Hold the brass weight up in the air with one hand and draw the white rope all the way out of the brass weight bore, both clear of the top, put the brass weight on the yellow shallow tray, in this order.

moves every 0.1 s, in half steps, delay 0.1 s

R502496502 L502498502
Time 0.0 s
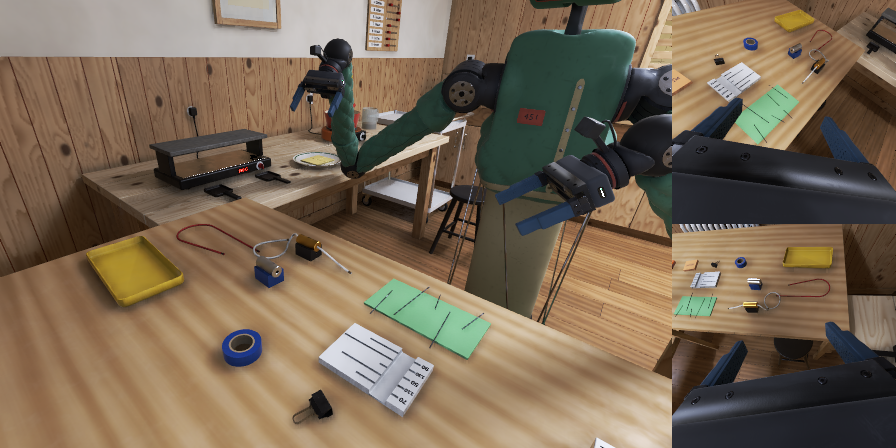C527 R484540509465567434410495543110e524608611 L573560383418556512514500599110e711613381

R501500494502498500500
R500506482502492502493
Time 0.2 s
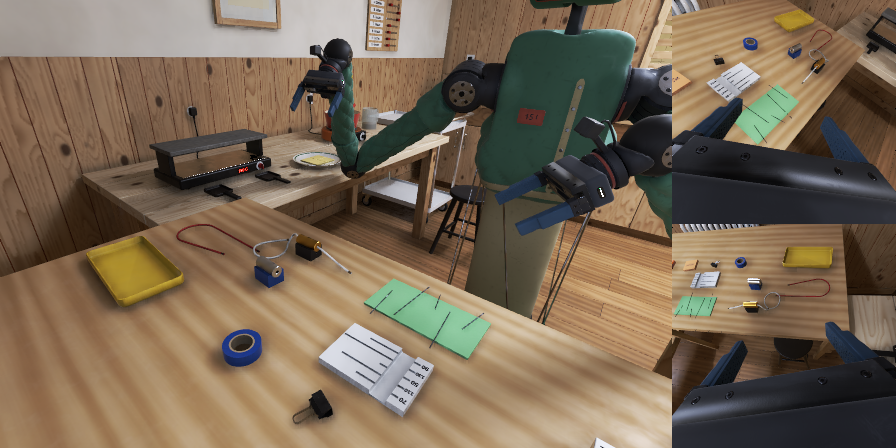C527 R484540509466567434410495543110e524608611 L573560383418557512514500599110e711613381

R497514460506486501500
R494520440508478501490
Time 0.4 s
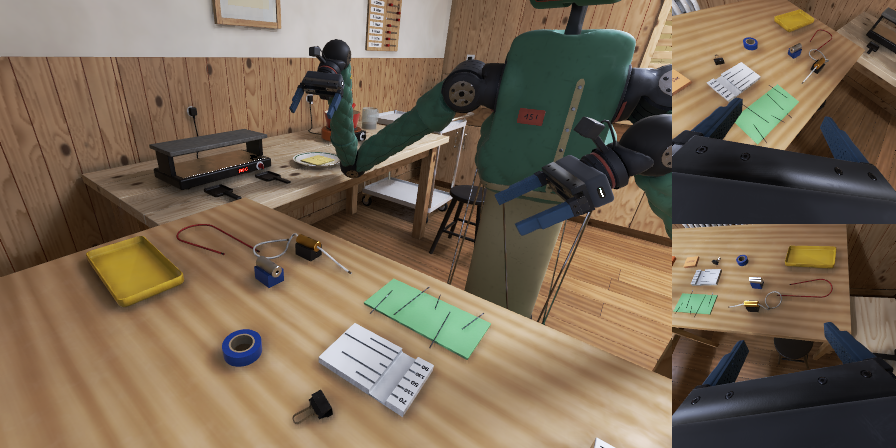C527 R483542506467568434408494539103e523607611 L573560383418557512514500599110e711613381

R489526423510472503500
R488532415512468502494
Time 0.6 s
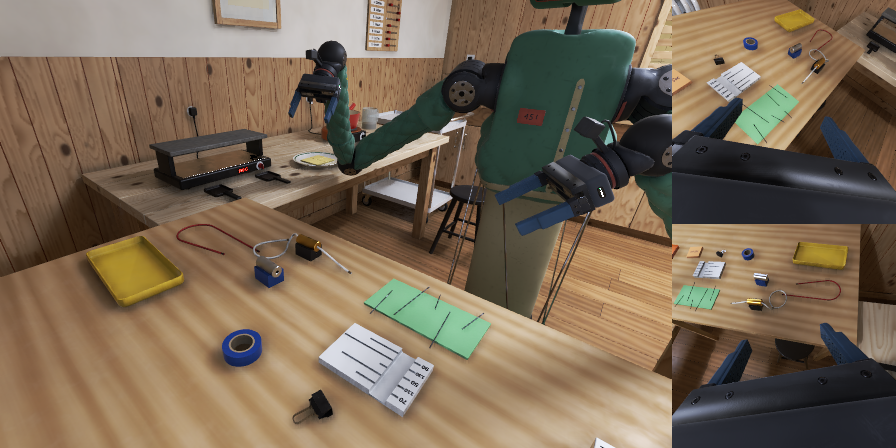C527 R482544499473570434405493531096e520604610 L573560383418557512514500599110e711613381

R490536409514464502500
R490536409514464502494
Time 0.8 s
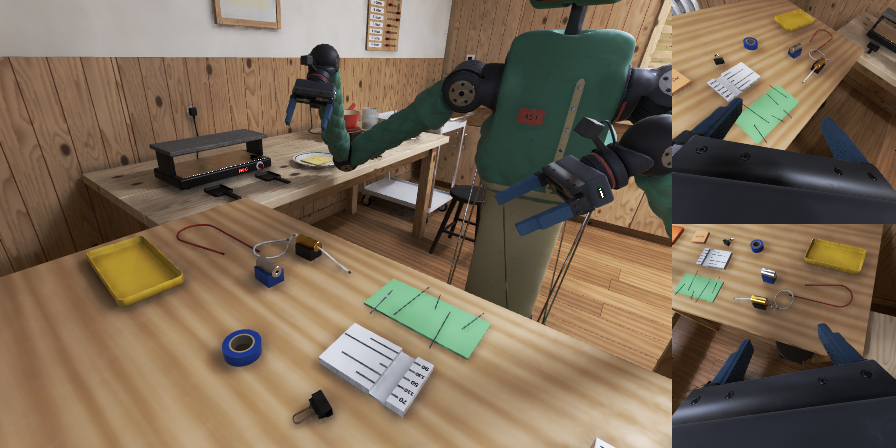C527 R480548490480573435402491519090e516600610 L573560383418557512514500599110e711613381

R490534411512464502500
R491534416512466502494
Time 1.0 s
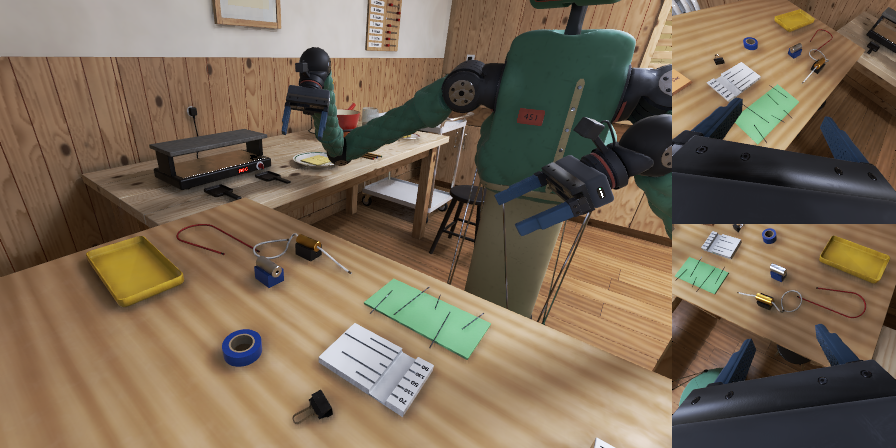C527 R479552480488577437401490506084e509593609 L573560383418557512514500599110e711613381

R493534422512466502500
R496534426512466502493
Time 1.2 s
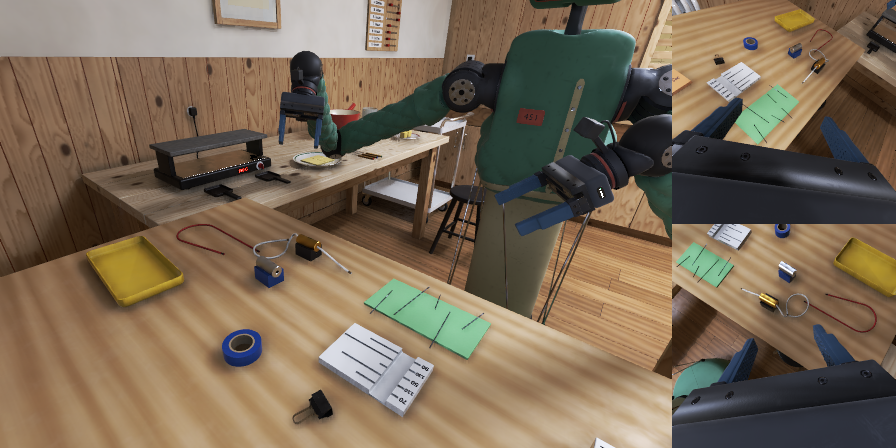C527 R478557471495580440401489493078e503585607 L573560383418557512514500599110e711613381

R499532432512464502500
R502532437512464502494
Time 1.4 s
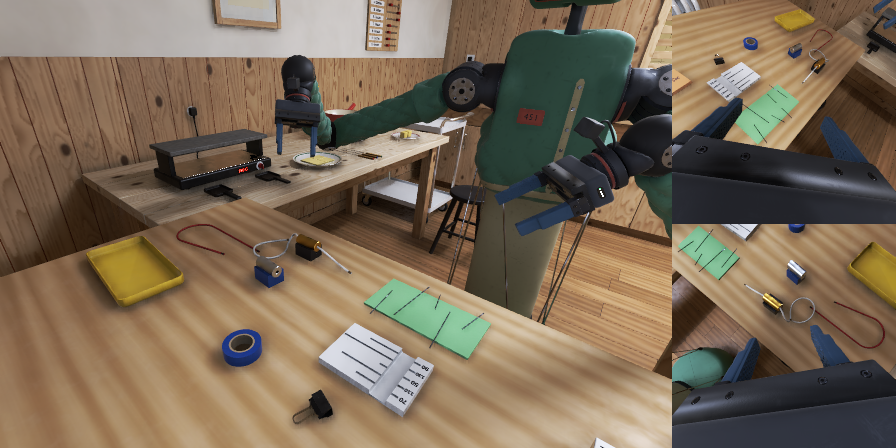C527 R477561463502582443403489480071e497577604 L573560383418557512514500599110e711613381

R503528449512470502500
R505522463508476501500e461414477
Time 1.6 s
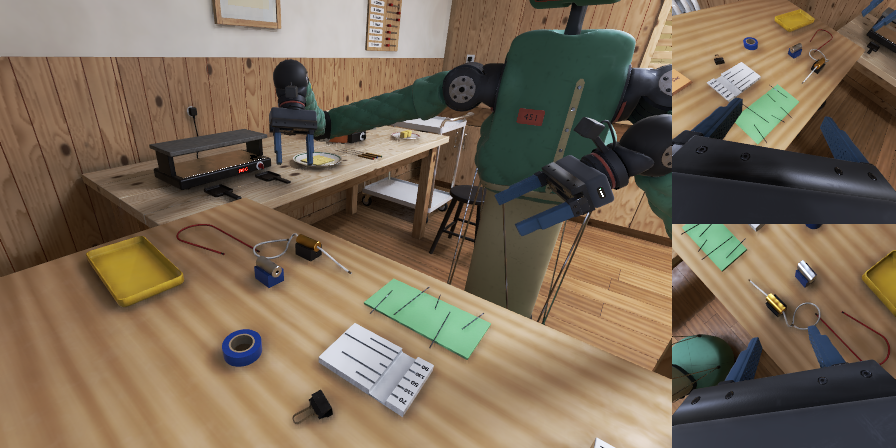C527 R477565457509585448406490467065e491567602 L573560383418557512514500599110e711613381

R506518473506480501500e469426480
R505516477506482501494e477474465
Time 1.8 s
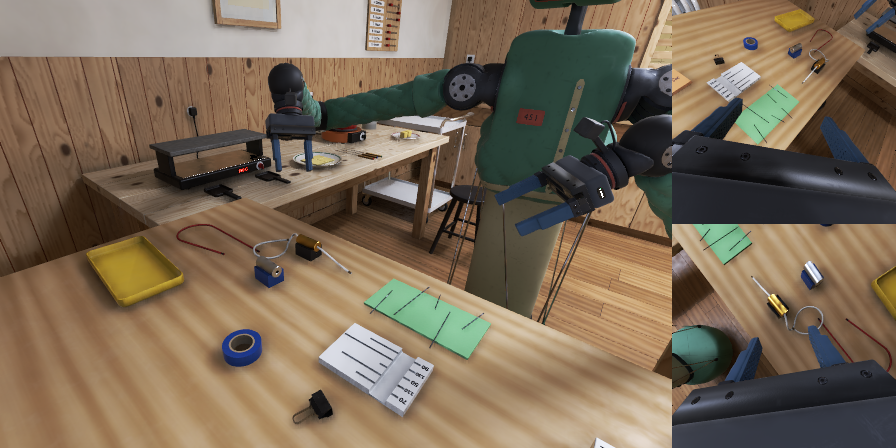C527 R477567453512587452409491460065e487558600 L573560383418557512514500599110e711613381

R505518475508478501500e483538438
R510524470510474501500e489580417
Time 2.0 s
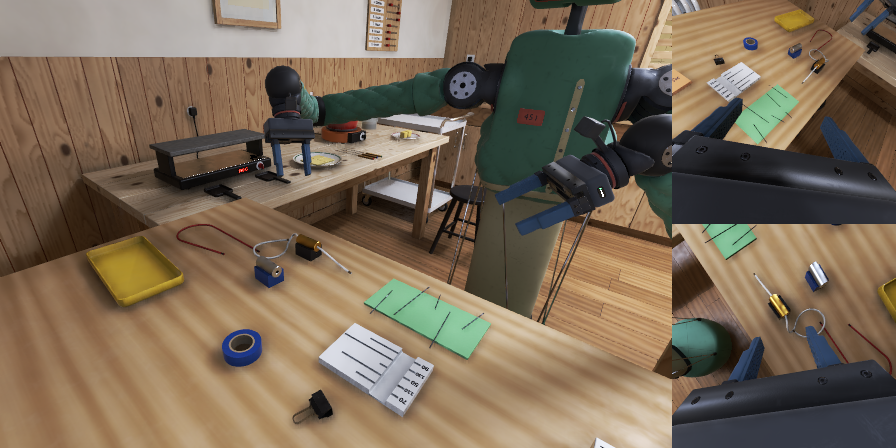C527 R478569451515588455412491453059e485553597 L573560383418557512514500599110e711613381

R512528466510472503494e492582410
R513532462512470502500e490564409
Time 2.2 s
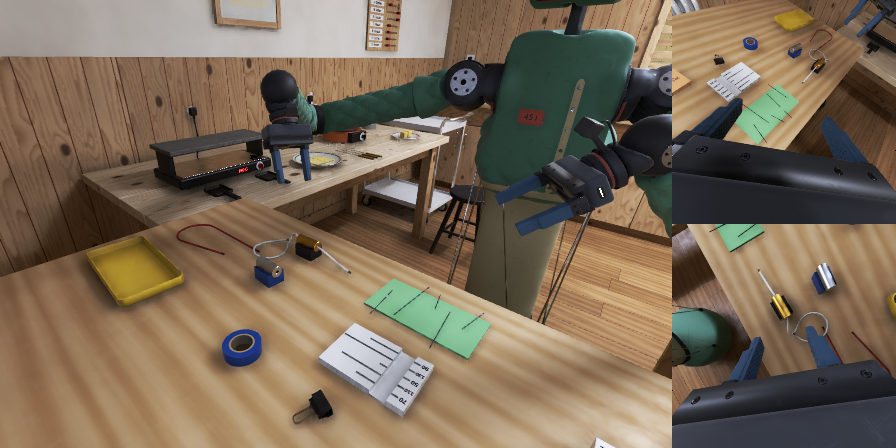C527 R478572448519590461417493445053e484560590 L573560383418557512514500599110e711613381

R513532462512468502494
R513534462512466502500 L504496501
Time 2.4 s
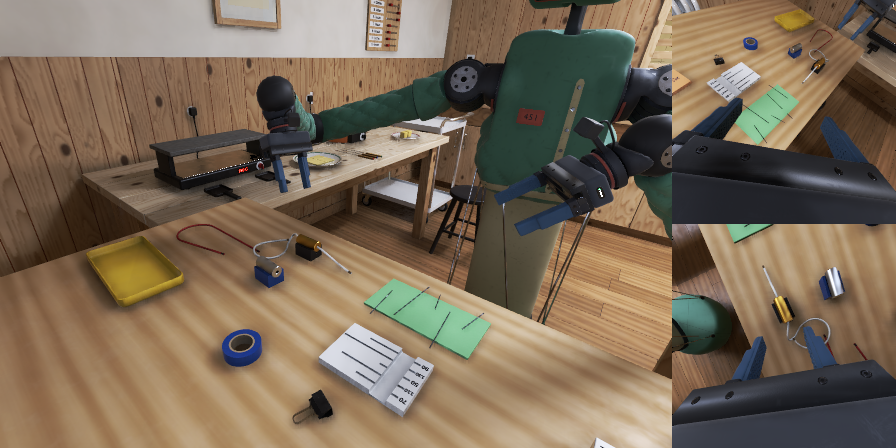C527 R479576443522592467424495435047e483566582 L573560383418557512514500599110e711613381

R515540464510470503500
R518554471508480501500
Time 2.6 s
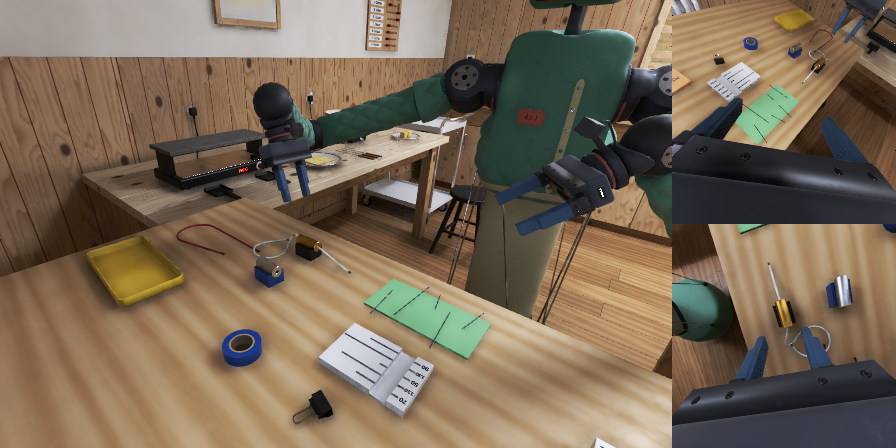C527 R480580439525593474433498426047e482570573 L573560383418557512514500599110e711613380

R517556479504492501500
R516548488
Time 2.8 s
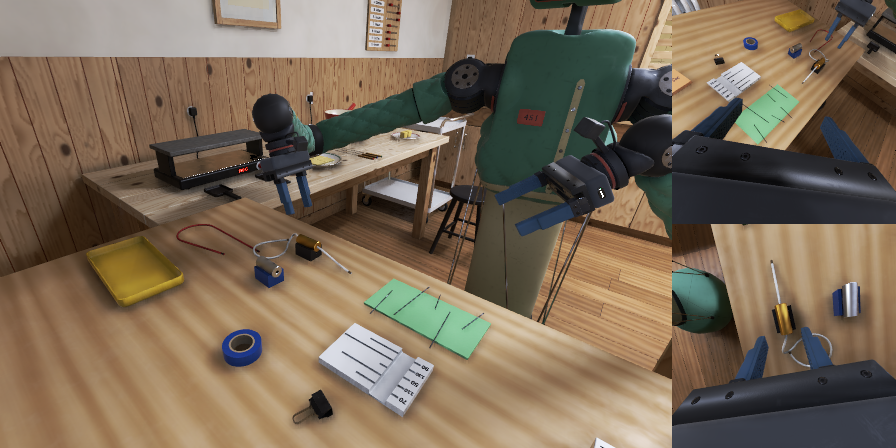C527 R482586436527594478437500422047e482573568 L573560383418557512514500599110e711613380

R513532492
R508512499500500500500
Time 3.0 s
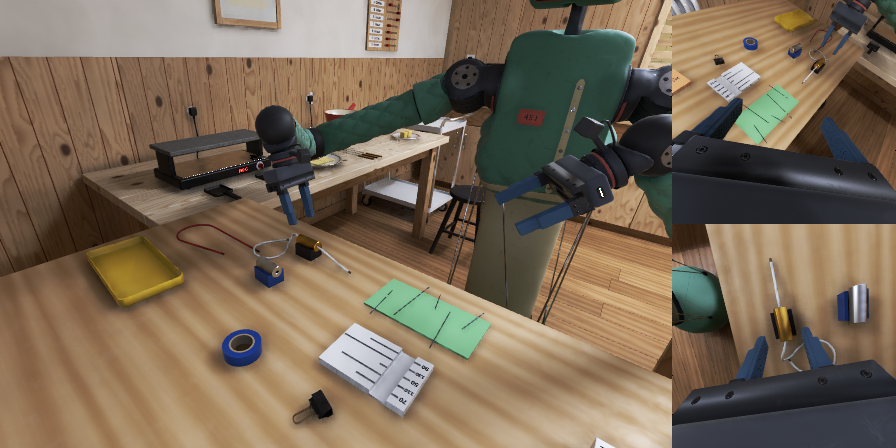C527 R483591435526594478437500422047e482576567 L573560383418557512514500599110e711613380

hold
hold
